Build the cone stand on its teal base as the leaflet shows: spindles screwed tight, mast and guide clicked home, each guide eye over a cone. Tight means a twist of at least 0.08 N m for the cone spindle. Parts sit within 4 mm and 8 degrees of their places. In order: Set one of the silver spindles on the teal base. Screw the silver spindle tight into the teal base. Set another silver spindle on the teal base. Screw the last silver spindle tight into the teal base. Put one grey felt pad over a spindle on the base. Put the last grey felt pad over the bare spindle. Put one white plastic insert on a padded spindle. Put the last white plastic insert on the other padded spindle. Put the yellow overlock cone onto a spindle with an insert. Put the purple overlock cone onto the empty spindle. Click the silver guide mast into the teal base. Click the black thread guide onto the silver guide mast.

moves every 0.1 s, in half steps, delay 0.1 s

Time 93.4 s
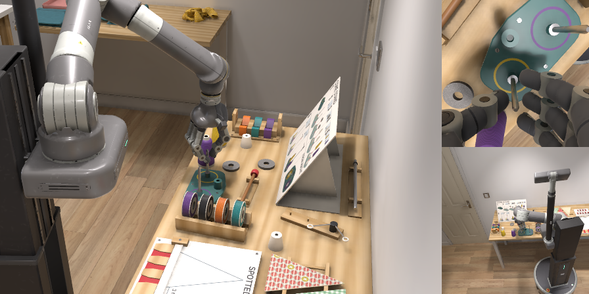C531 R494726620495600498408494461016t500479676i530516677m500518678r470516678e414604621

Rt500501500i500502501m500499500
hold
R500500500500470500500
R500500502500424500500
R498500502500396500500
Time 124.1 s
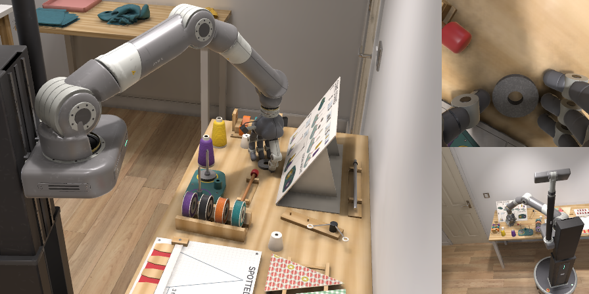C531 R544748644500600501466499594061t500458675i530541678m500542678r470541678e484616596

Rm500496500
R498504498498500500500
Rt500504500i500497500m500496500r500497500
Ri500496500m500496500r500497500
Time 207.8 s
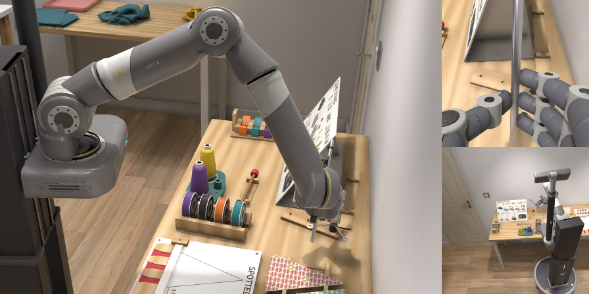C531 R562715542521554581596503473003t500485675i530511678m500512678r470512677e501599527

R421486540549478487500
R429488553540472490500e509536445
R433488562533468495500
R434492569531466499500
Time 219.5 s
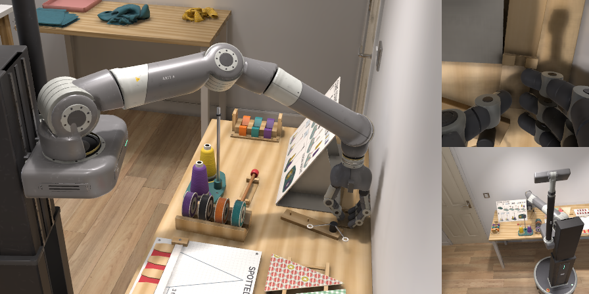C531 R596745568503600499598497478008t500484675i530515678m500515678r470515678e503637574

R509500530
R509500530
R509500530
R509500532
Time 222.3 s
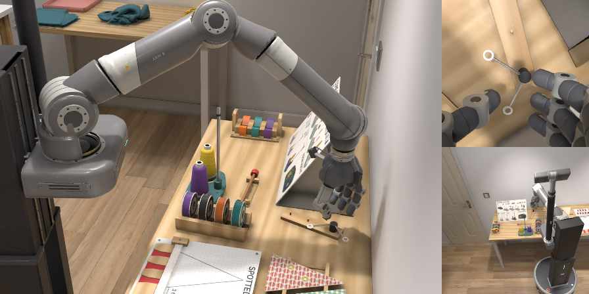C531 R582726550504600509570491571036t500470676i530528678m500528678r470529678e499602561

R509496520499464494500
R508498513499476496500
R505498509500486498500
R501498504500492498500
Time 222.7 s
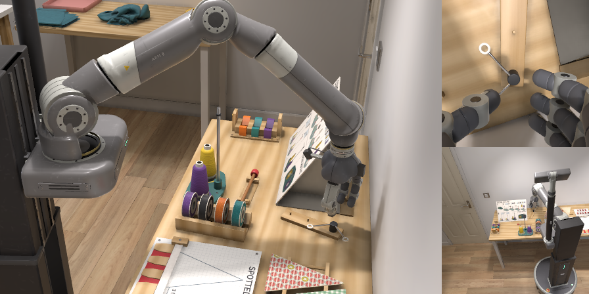C531 R584725553506599509553489584036t500470675i530528678m500528678r470529678e499601560

hold
hold
R500530502
R500558502
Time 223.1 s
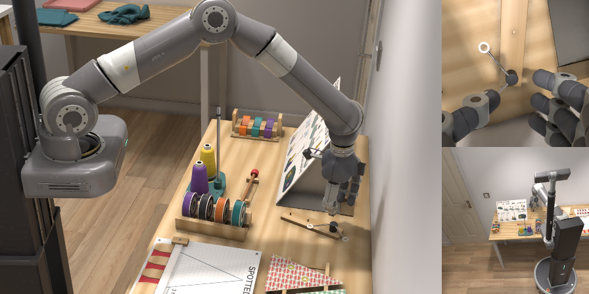C531 R583728554506599509552489585036t500470675i530528678m500528678r470529678e499602560

R500570500e520544503
R502564500e518542503
R498552500e514534498
R500536500e509522497
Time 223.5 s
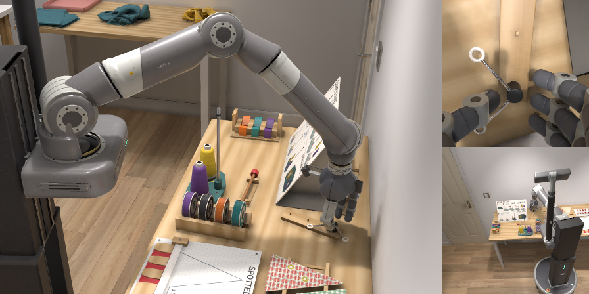C531 R583742554506599509552489584036t500470675i530528678m500528678r470529678e503612560

R500516498e504510499
R500504500
hold
Rt500503500i500496500m500496500r500496500
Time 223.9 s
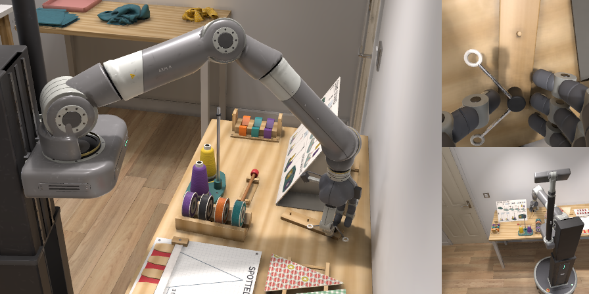C531 R584744554506599509552489584036t500470675i530528678m500528678r470529678e504613560

Rt500511500i500488500m500488500r500489500
Rm500488500r500489500
Rt500511500i500490500m500493500r500490500
Rt500502499i500499499m500499499r500499499
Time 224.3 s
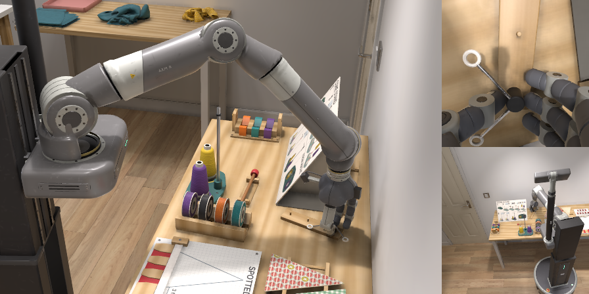C531 R584744554506599509552489584019t500478676i530517678m500520679r470518678e504613560

Rt500504498i500500499m500497498r500500499
Rt500506497i500499499m500493498r500499499
Rm500494498
Rt500507497i500497499m500492498r500497499
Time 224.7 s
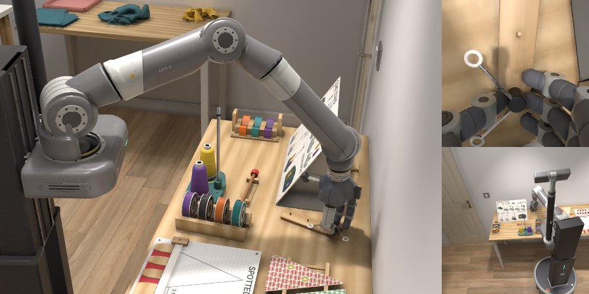C531 R584744554506599509552489584018t500479675i530516677m500521678r470517677e504613560

Rt500507498
hold
Rr500499500
Ri500499500m500491497
R500498500
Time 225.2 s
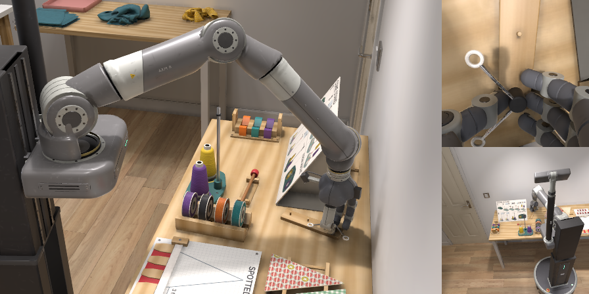C531 R584744554506599509552489584018t500480675i530515676m500521679r470515676e504613560

R500488500
R498478500
R498466500
R498460500500502500500
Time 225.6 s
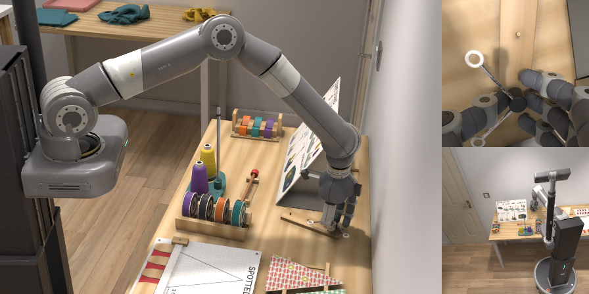C531 R584738554507599509553489584018t500480675i530514676m500521679r470515676e502610560

R488460498500506502500
R474462498500510502500
R459452502500514500500
R446438506500518500500
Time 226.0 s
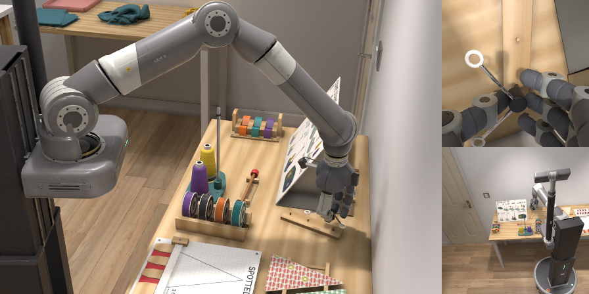C531 R578730554507599509559489580018t500480675i530514676m500521679r470515676e497600561

R438426508500522500500e443424525
R435422512500524502500e434426530
R434422518500524502500e429428527
R434420522500526502500e426432523
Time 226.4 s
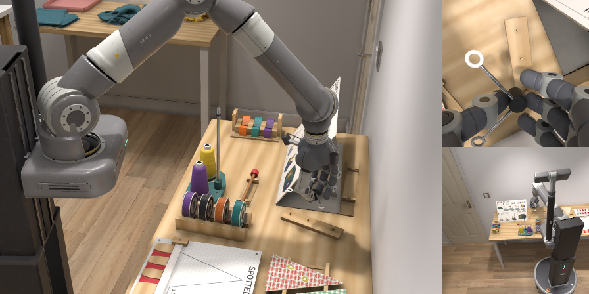C531 R564713556509599508572488569018t500480675i530514676m500521679r470515676e483582566

R435420526500526502500e422436522
R437422528500524502500m500490497r500499500e418442519
R436424532500524502500
R435426536499524504500
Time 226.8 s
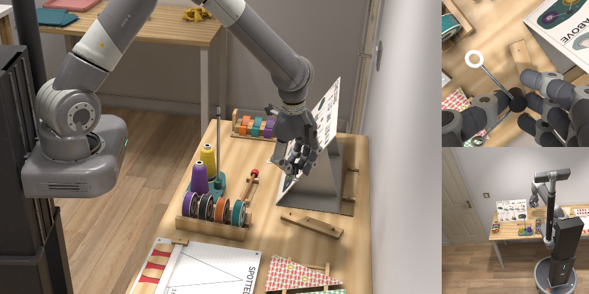C531 R550696563510599506584488553018t500480675i530514676m500521679r470514676e464568570

R437428541499524504500
R438430545500526502500
R436432548498526502500
R435434552498526502500
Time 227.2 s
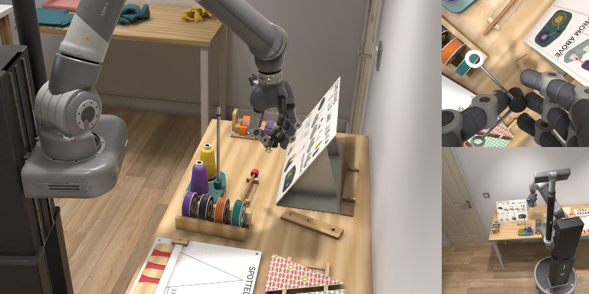C531 R534679573511599504593488534017t500480675i530514676m500521679r470514676e445559568

R437438555500526502500
R439444555500526502500
R436448561500528502500e443476461
R435452567498530502500
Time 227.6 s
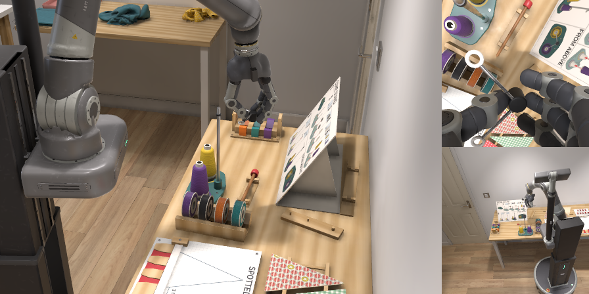C531 R519667586511599502598488513017t500480675i530514676m500521679r470514676e429552561

R432460568498532502500
R432472570500532502500
R439486565500532500500e485494477
R449500555500530500500e498498488
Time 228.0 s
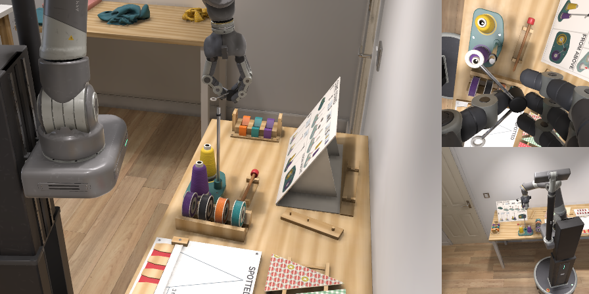C531 R506662599512599499599488492017t500480675i530514676m500521679r470514676e422550554

R468516535500522502500e501502508
R485530520500514502500e500506524
R495538507e502508529
R498538502502502500500e502506527
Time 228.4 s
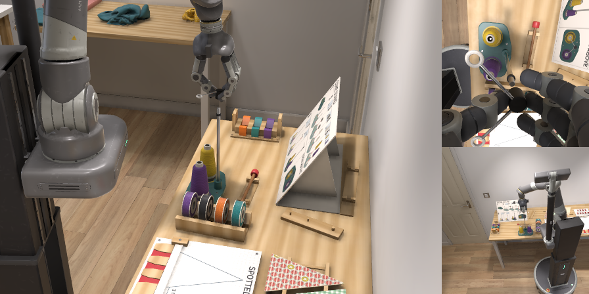C531 R502667605511599497597489480017t500480675i530514676m500521679r470514676e423551558

R500522498
R500506498
Ri500499500m500489496
hold
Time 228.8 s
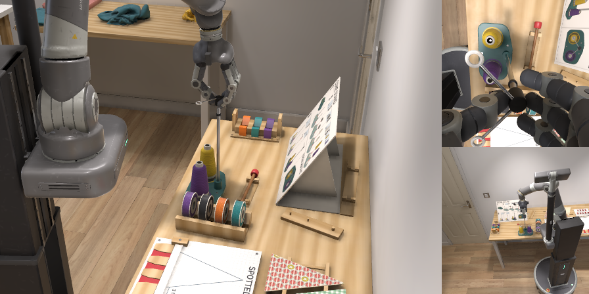C531 R502670605511599498597489480017t500480675i530514676m500521678r470514676e423551560

R500500500
R500504500499500496500
R498510502497500491500
R498510502497500493500
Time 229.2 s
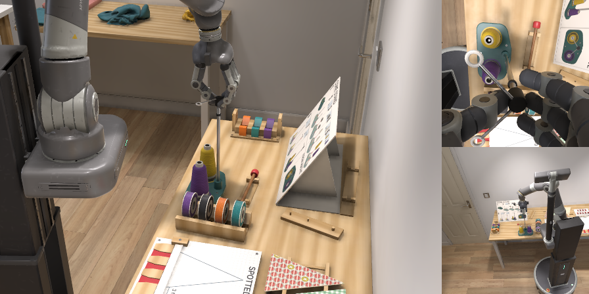C531 R502672605514599497597486480017t500480675i530513676m500521678r470514676e422551560

R498510502
R500512500
R500512498
R500510498
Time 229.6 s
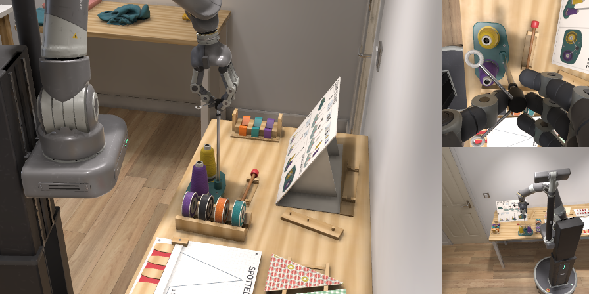C531 R502674605515599496597485480017t500480675i530513676m500521678r470514676e422552562

R500510500
R500510500
R500510500
R500510500
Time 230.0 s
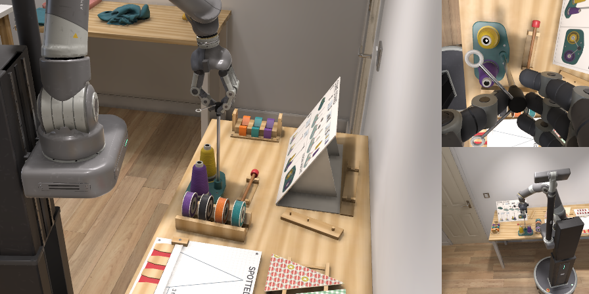C531 R502677605515599496597485480017t500480675i530513676m500521678r470514676e422552564

R500508500
R500504500
hold
hold
Rt500503499m500494498
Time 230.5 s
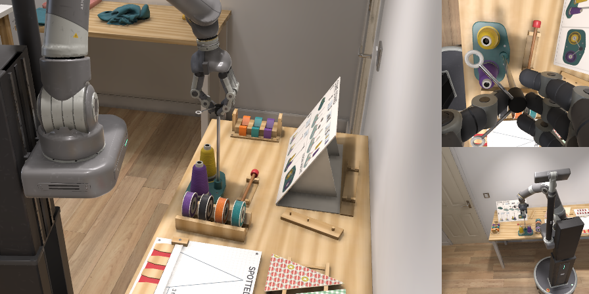C531 R501677605515599496597485480019t500480675i530513676m500522679r470514676e422553565

Rt500501500m500499500
Rt500499500i500502500m500501500r500502500
Rt500497500i500503500m500502500r500503500
Rt500496500i500505500m500503500r500505500
Rt500493500i500509501m500506500r500508501
Ri500509501m500504499r500509501
Ri500508501r500507501
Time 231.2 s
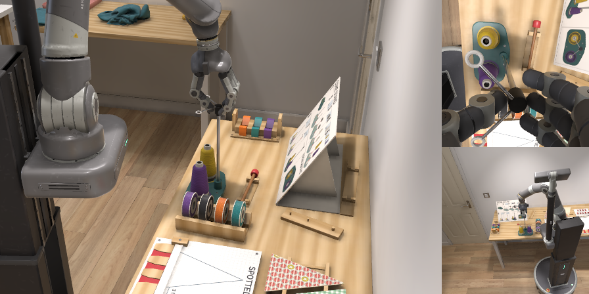C531 R502677605515599496597485480028t500475675i530520677m500526679r470520677e422553565

Ri500505501r500505501
hold
R500492500
R498472500m500499500
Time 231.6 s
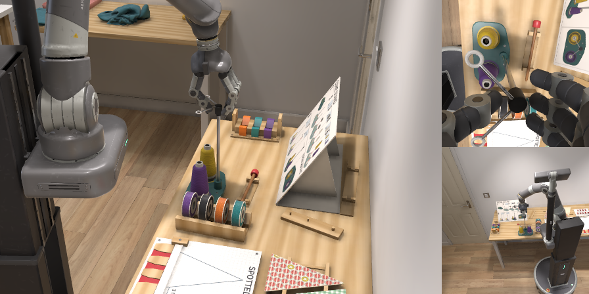C531 R502677605515599496597485480032t500472675i530526678m500527678r470526678e422552564

R490464500
R473476504
R469492505e499492467
R477506504
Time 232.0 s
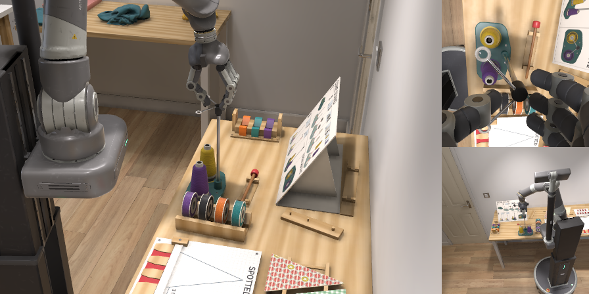C531 R498672605515599496597485480031t500472675i530526678m500526678r470526678e421550557

R490514500
R496516501
R498516500
R498522500m500500501
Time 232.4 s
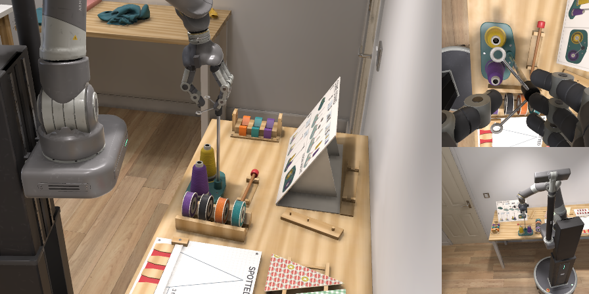C531 R496673606516599496597484480032t500472675i530526678m500527677r470526678e421550557

R498524500m500500502
hold
Rm500500504
Rm500500504
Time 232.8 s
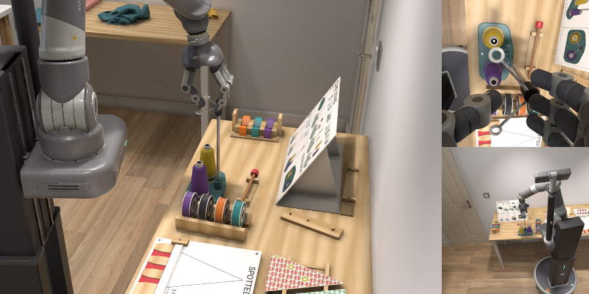C531 R496674606517598496596482480031t500472675i530526678m500526675r470526678e421550557

Rm500500505
R496514499m500501505
R498498500m500501505
R511492498m500501504
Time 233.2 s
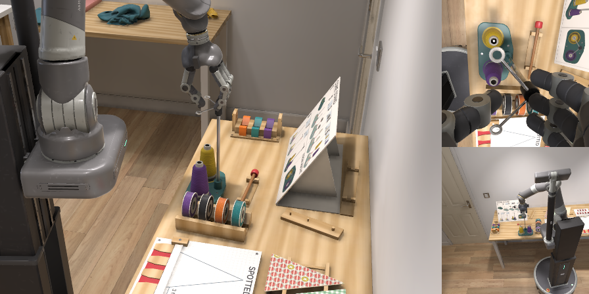C531 R496673606517599496596483480032t500472675i530526678m500527679r470526678e421550556

R529494495
R533504493
R521518495m500499498
R508526499
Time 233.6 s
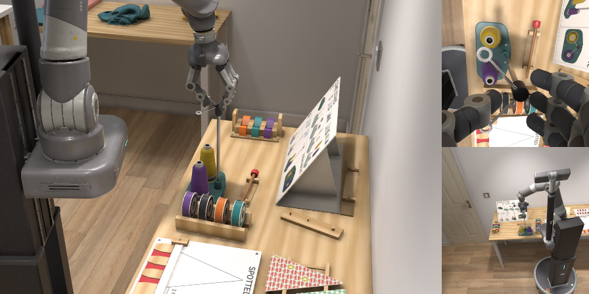C531 R501673605515599496597485480033t500472675i530526678m500528681r470526678e423551561

R502528500
R500522498m500500499
R500510498
hold
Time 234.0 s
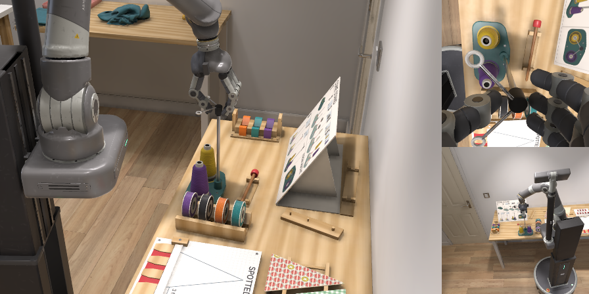C531 R502679605515599496597485480031t500472675i530526678m500526678r470526678e424553564

hold
Rt500504500i500495500m500494499r500496500
Rm500495499
Rm500495500r500496500
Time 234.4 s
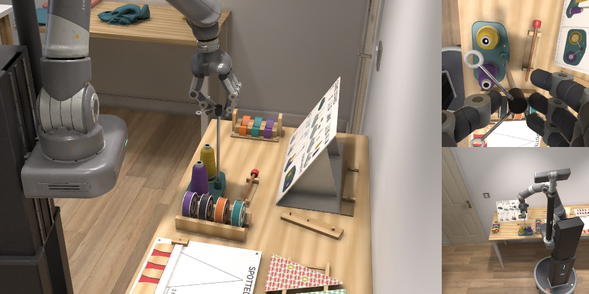C531 R502678605515599496597485480025t500474675i530523678m500523678r470524678e424553564

Rt500504500i500495500m500496500r500496500
Rm500501500r500496500
Rt500504501r500496500
Rt500501500i500501500m500498500r500501500
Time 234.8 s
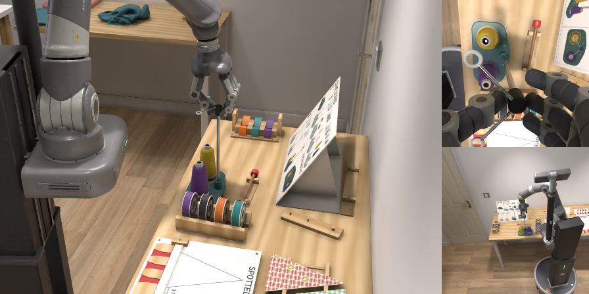C531 R502678605515599496597485480022t500478675i530518678m500523678r470519678e424552564

Rt500504498i500498499m500495499r500498499
Rt500505498i500497499m500493499r500498499
hold
R500498500
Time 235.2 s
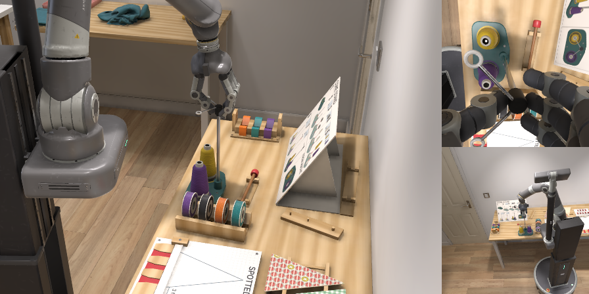C531 R502678605515599496597485480018t500479675i530516677m500521678r470518677e424553564

R500490500r500499500
R500488500r500499500
R500492500i500499500m500494498
Rr500499500
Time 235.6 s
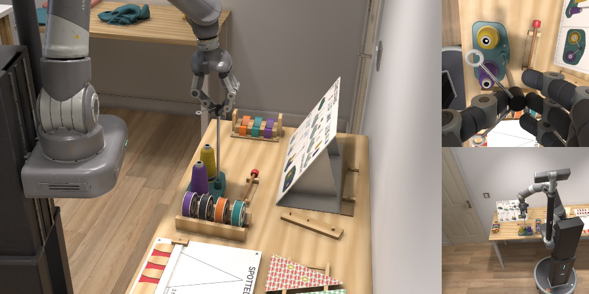C531 R502677605515599496597485480019t500480675i530515677m500521679r470517677e424552563

Rt500505499
hold
Rt500502499m500496499
Rt500500499m500499500
Rt500498500i500502500m500501500r500502500
Rt500497500i500503500m500503500r500504500
Rt500496500i500505500m500504500r500505500
Rt500495500i500507500m500504499r500506500
Ri500507501r500505501
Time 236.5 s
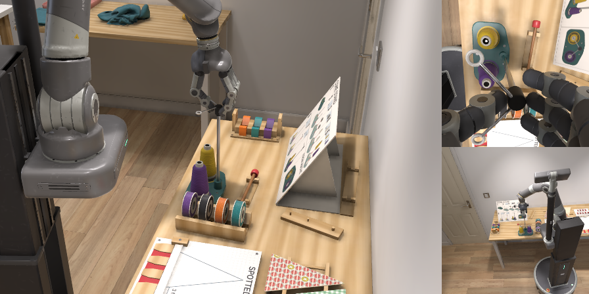C531 R502677605515599496597485480027t500476675i530519677m500525679r470521677e424552563

Rm500501500r500504501
R498488500t500493501i500509501m500506500r500508501
R495466503t500485501i500516501m500513500r500516501
R486442510t500477500i500523500m500521499r500523500
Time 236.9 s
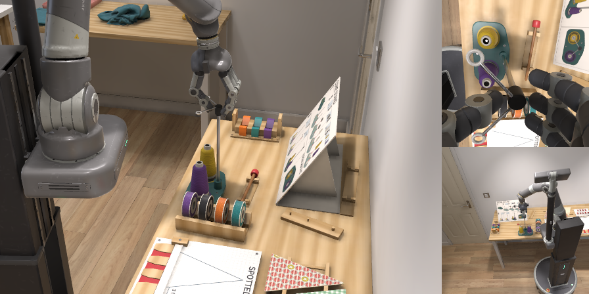C531 R501673605515599496597485480039t500469676i530530678m500531678r470530678e423551560

R473428520t500474500i500526500m500525500r500526500
R456426534m500518500
R442436547t500488500
R433450554
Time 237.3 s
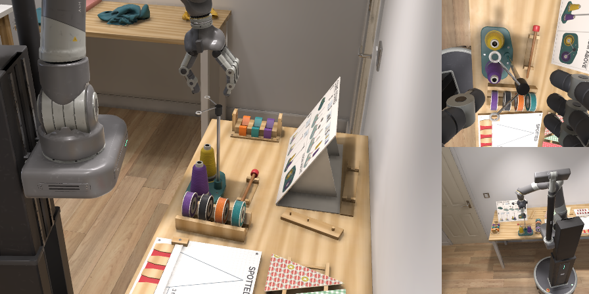C531 R494659611515599497597485480084t500446676i530553678m500553678r470553678e421548548

R433464552
R442478545e501500496
R456488536
R470492524
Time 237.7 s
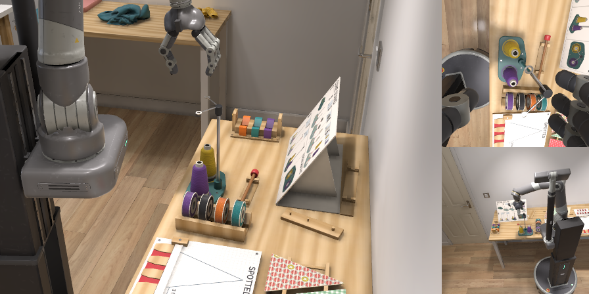C531 R481652621515599496597484480089t500443676i530555678m500555678r470555678e420548546

R484496512
hold
R502502498500500500500
hold
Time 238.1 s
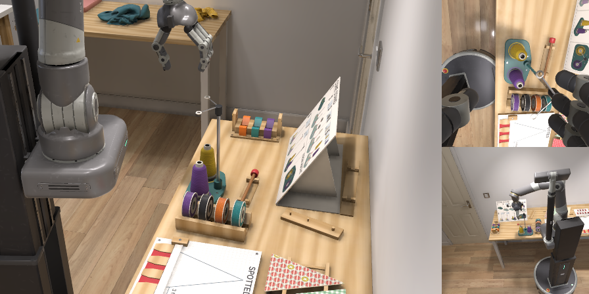C531 R478652623515599496597484480089t500443676i530555678m500555678r470555678e420548547

R500500500
hold
hold
hold
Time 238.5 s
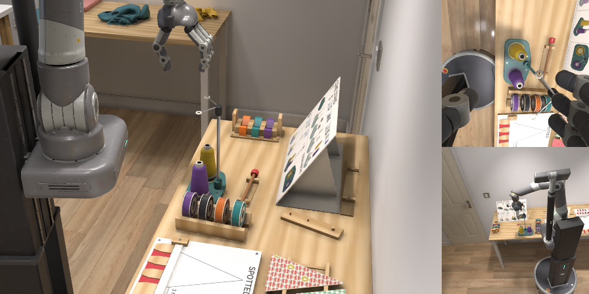C531 R478652623515599496597484480089t500443676i530555678m500555678r470555678e420548547

hold
hold
hold
hold
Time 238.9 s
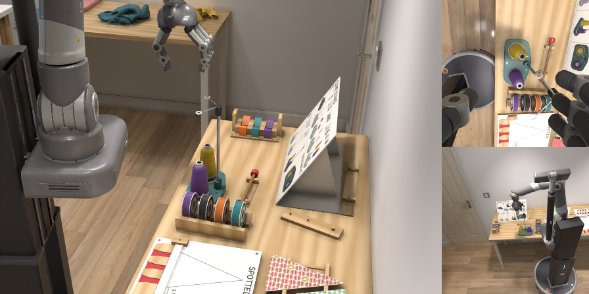C531 R478652623515599496597484480089t500443676i530555678m500555678r470555678e420548547

done
